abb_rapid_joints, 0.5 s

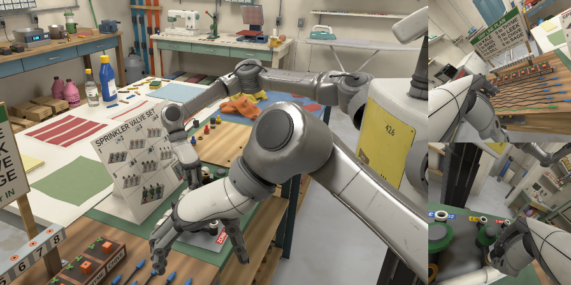R joints 71 61 -88 75 -46 72 77, 595 -240 924, 0 -1 -100, -45 89 -1, 18, tips 16 34 134, 25 68 135, 6 67 135, -12 46 60. L joints 56 86 -32 133 75 -84 61, 560 333 1179, 0 0 -100, -100 0 0, 104, tips 9 10 133, 25 -112 135, 7 -113 135, -11 -113 131. Torso joints 734. Base. Camera 560 716 1567, -4 -89 -46, -100 4 1
T_ROB_R: MoveAbsJ [71.5,60.7,-87.9,74.6,-45.7,71.7,76.7], vmax, fine, tool0;
T_ROB_R: g_MoveTo 17.7;
T_ROB_R: Set_thumb [15.8,33.5,133.6];
T_ROB_R: Set_index [25.4,67.8,134.5];
T_ROB_R: Set_middle [5.5,67.1,134.5];
T_ROB_R: Set_ring [-11.5,46.2,59.9];
T_ROB_L: MoveAbsJ [55.8,86.5,-31.6,133.2,75.4,-83.7,61.4], vmax, fine, tool0;
T_ROB_L: g_MoveTo 103.7;
T_ROB_L: Set_thumb [8.8,9.9,133.1];
T_ROB_L: Set_index [24.9,-112.5,134.8];
T_ROB_L: Set_middle [6.5,-112.6,135.3];
T_ROB_L: Set_ring [-11.3,-113.2,131.3];
Set_torso [733.7];
Set_base [0.0,0.0,0.0];

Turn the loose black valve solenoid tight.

T_ROB_R: MoveAbsJ [70.8,61.8,-87.6,76.1,-45.2,69.3,79.4], vmax, fine, tool0;
T_ROB_R: g_MoveTo 3.0;
T_ROB_R: Set_thumb [16.8,66.5,119.6];
T_ROB_R: Set_index [23.0,53.2,129.4];
T_ROB_R: Set_middle [5.6,53.2,128.4];
T_ROB_R: Set_ring [-11.6,46.0,60.2];
